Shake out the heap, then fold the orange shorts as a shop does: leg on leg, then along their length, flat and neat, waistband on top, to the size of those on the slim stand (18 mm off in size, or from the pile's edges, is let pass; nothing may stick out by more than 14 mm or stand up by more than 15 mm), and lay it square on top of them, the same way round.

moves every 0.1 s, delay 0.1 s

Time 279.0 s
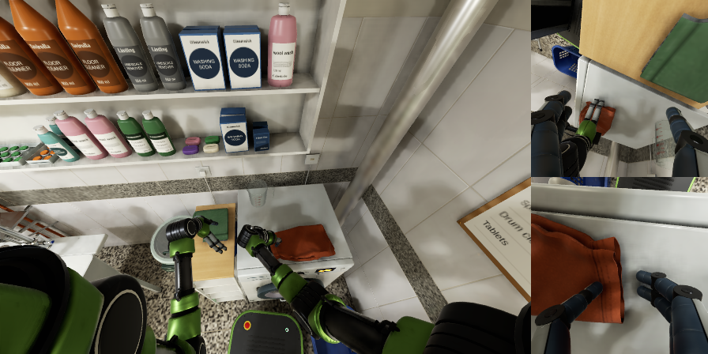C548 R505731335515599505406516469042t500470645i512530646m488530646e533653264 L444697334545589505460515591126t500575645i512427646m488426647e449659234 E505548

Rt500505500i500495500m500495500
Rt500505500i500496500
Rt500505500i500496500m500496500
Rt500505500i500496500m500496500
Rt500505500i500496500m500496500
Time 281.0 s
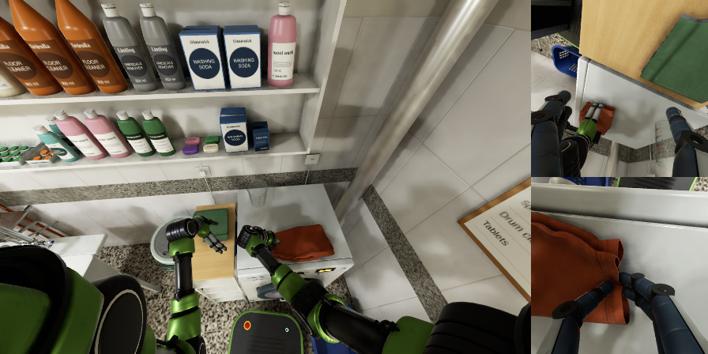C548 R505732335516598506406517470007t500483646i512504647m488509648e533653264 L444697334545589505460515591126t500575645i512427646m488426647e449659233 E505548

Rt500506498i500497499m500494498
Rt500514495i500492496m500489495
Rt500521491i500487493m500484492
Rt500522490i500485492m500482491
Rm500486493
Rt500517492
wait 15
R502497498
R502494498
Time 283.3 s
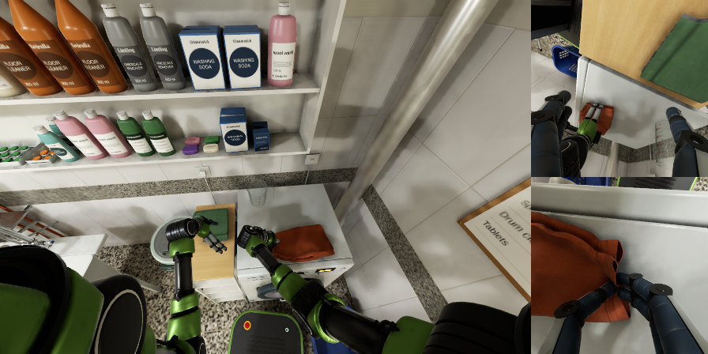C548 R505732335516598506406517469000t500489644i512504647m488503646e533653264 L444697334545589505460515591126t500575645i512427646m488426647e449659233 E505548

R502490498
R502488499500500501500
R503482500499500505500
R505478499497500509500
R507474499496500513500
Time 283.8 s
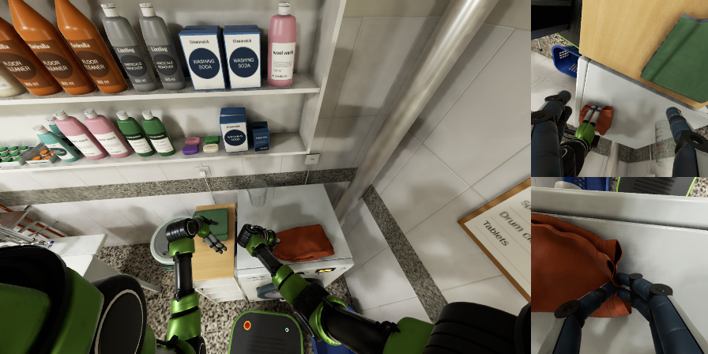C548 R506728334514599505406515469000t500489644i512504646m488503646e535654261 L444697334545589505460515591126t500575645i512427646m488426647e449659233 E505548

R507474499496500514500 L501500499
R505479499497500511500
hold
hold
hold
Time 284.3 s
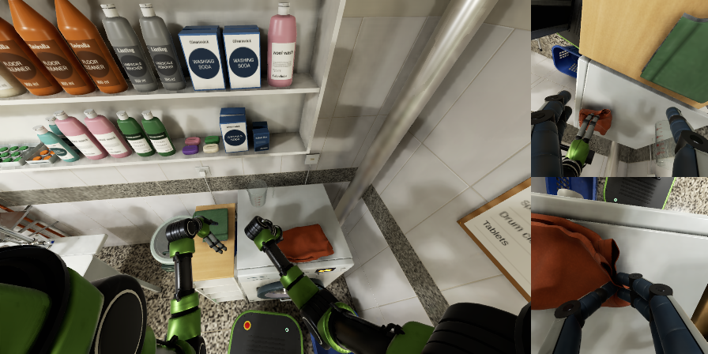C548 R507720334500600501405500469000t500490644i512504646m488503646e540656258 L444697334545589505460515591126t500575645i512427646m488426647e448659233 E505548

hold
hold
R506487500499500502500
R511475500498501505500
R516465501498501507500
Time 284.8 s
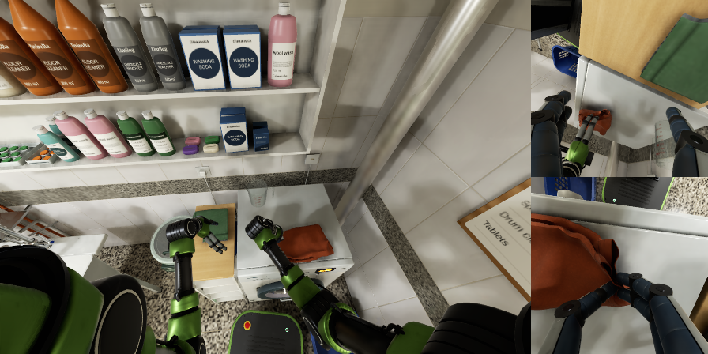C548 R508718334499600500405499469000t500490644i512504646m488503646e541656258 L444698334545589505460515591126t500575645i512427646m488426647e449659233 E505548

R517461500498502508500
R518460500498502508500
R518459500498502508500
R517459500497501508500
R517459501498502508500
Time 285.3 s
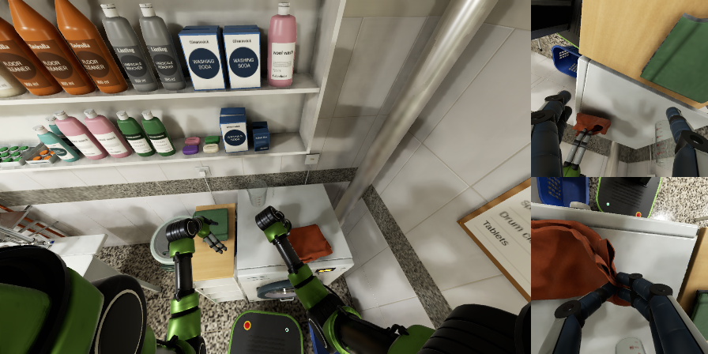C548 R514704335488599497405488471000t500490644i512504646m488503646e545657256 L444698334545589505460515591126t500575645i512427646m488426647e449659233 E505548

R515463500499503511500
R513467500501504515500
R510471499502505518500
R510473499503506519500
R509474500503507520500
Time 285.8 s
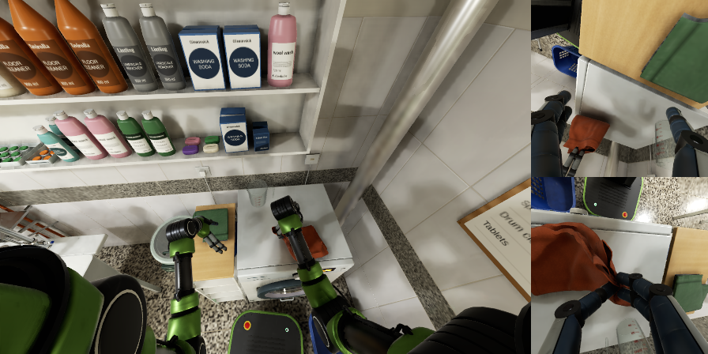C548 R518690335471596498407472476000t500490644i512504646m488503646e549658255 L444698334545589505460515591126t500575645i512427646m488426647e449659233 E505548

R509474500504507521500
R509475500503508521500
R509475499503508521500
R508474499503509521500
R508475499503509520500
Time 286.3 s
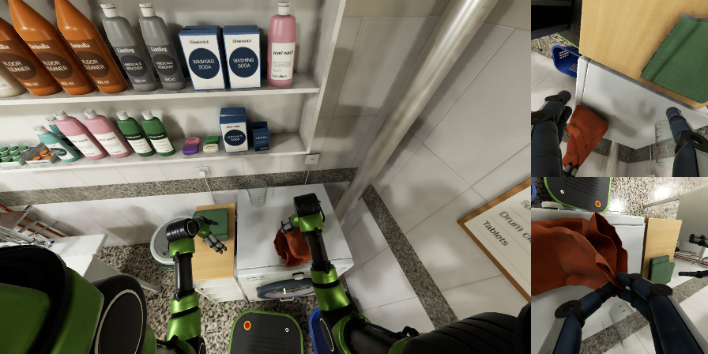C548 R521681336447584506416448483000t500490644i512504646m488503646e553658251 L444698334545589505460515591126t500575645i512427646m488426647e448659233 E505548

R505476499502510519500 L500499499
R502478499502512518500
R500480498501512517500
R498481497500513516500
R498481498500513515500
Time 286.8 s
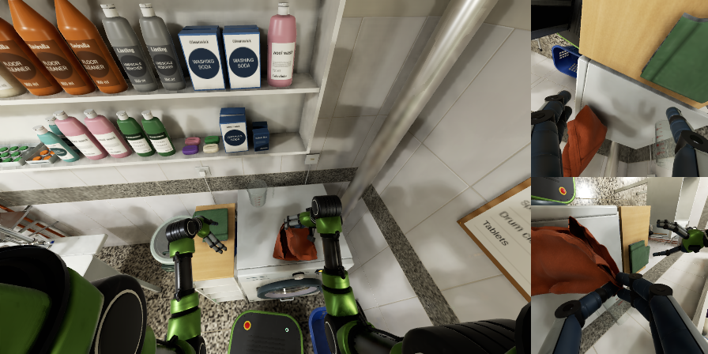C548 R522672336429569517430429493000t500490644i512504646m488503646e555659247 L444697334545589505460515591126t500575645i512427646m488426647e448659233 E505548

R497481498499513515500
R498481498499512515500
R498481497498512514500
R498481498498512514500
R497481497498511513500
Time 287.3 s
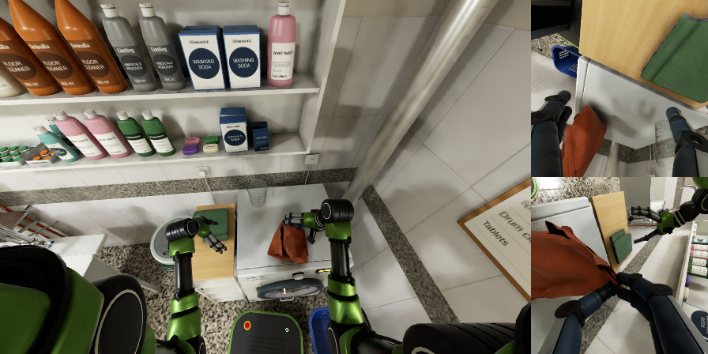C548 R521664336421555528444417505000t500490644i512504646m488503646e555659244 L444697334545589505460515591126t500575645i512427646m488426647e448659233 E505548

R495482497498512511500
R494483496498513509500
R492484495498514506500
R492485495498514505500
R492486495498514504500
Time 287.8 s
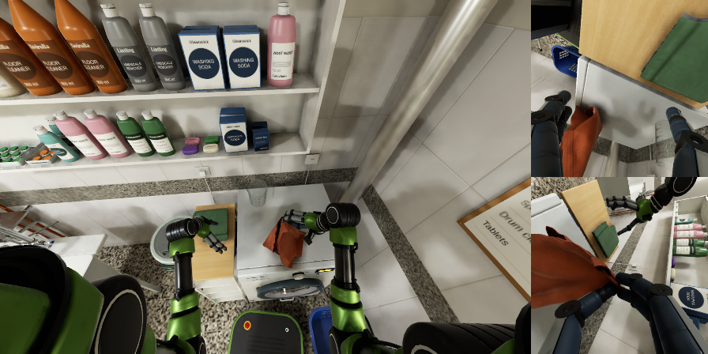C548 R519658335420546539456411514000t500490644i512504646m488503646e555660241 L444697334545589505460515591126t500575645i512427646m488426647e448659233 E505548

R492486495498514504500
R492485495499515505500
R492486495501515505500
R494489495501511504500
hold
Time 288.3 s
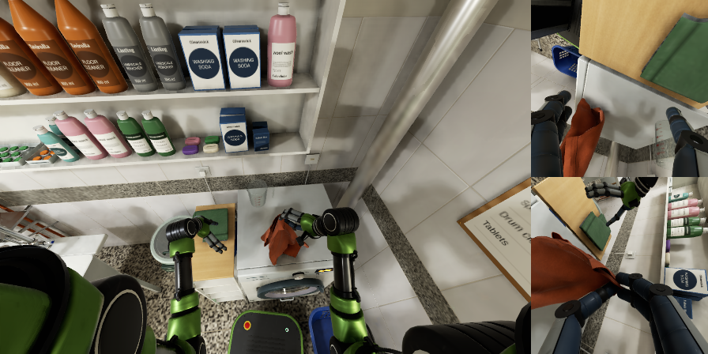C548 R515652334428542555466409525000t500490644i512503646m488503646e555660235 L444697334545589505460515591126t500575645i512427646m488426647e448659233 E505548

hold
hold
hold
hold
hold
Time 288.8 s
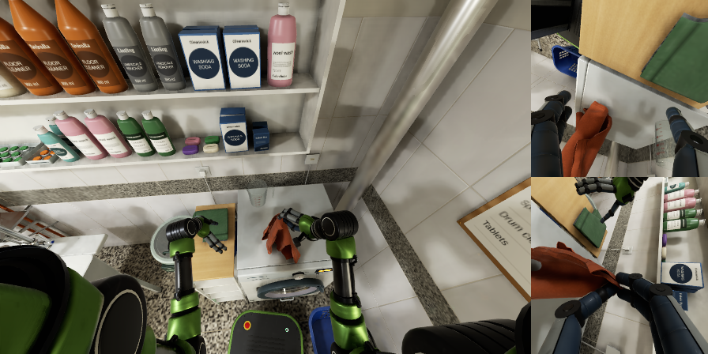C548 R515651334429541557468409525000t500490644i512503646m488503646e556660234 L444697334545589505460515591126t500575645i512427646m488426647e448659234 E505548

hold
hold
hold
hold
hold
